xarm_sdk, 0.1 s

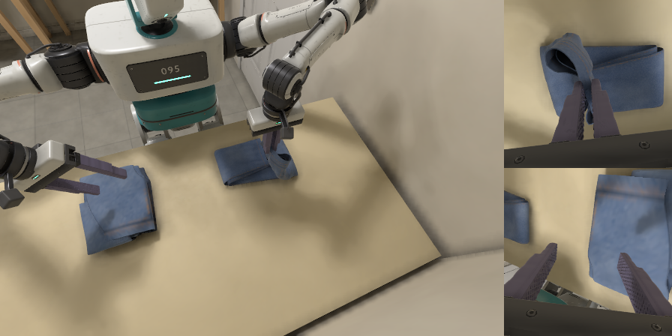R 358 -230 935, 0 50 -87, -4 -86 -50, 85. L 392 206 927, 0 7 -100, -5 -100 -7, 10. Base. Camera 704 -29 1521, -40 24 -89, 37 93 9
right.set_servo_cartesian([358.2, -229.7, 935.2, -149.9, 1.1, -2.3])
right.set_gripper_position(566)
left.set_servo_cartesian([392.4, 206.2, 927.1, -176.0, 0.1, -2.9])
left.set_gripper_position(69)
base.move(0.0, 0.0, 0.0)

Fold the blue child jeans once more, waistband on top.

right.set_servo_cartesian([358.2, -229.7, 935.4, -149.9, 1.0, -2.3])
left.set_servo_cartesian([391.8, 189.3, 913.1, -177.6, 0.3, -2.9])
left.set_gripper_position(36)
base.move(-0.1, 0.0, 0.0)
